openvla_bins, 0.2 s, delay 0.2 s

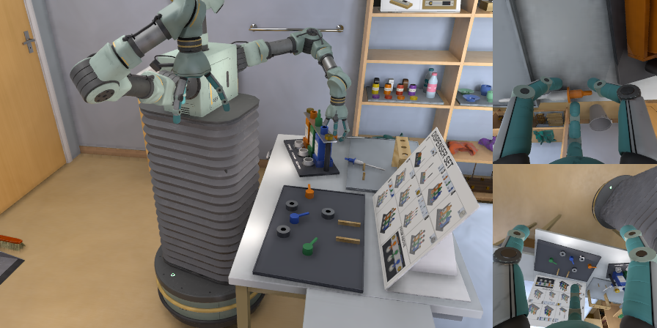R -135 -149 1056, 2 88 47, 46 -43 78, 142, tips 0 -82 147, 71 41 147, -71 41 147. L 381 -119 1731, 2 88 47, -96 15 -23, 45, tips 0 31 146, 26 -15 146, -26 -15 147. Base. Camera 1537, -2 -88 -47

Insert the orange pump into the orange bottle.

128 128 128 128 128 128 255 128 128 128 128 128 128 128 128 128 128 128 128 128 128 128 57 128 126 128 126 129 128 130 129 128 128 128 128
